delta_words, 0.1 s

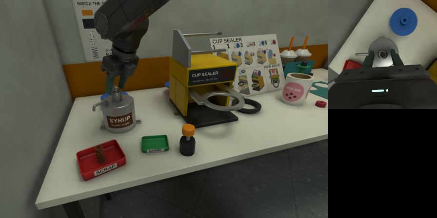R -170 217 560, -37 90 23, 53 0 85, 48. Camera 372, -1 48 88, 100 2 0

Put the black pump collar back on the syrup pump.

R right 1 up 3 tipaway 0
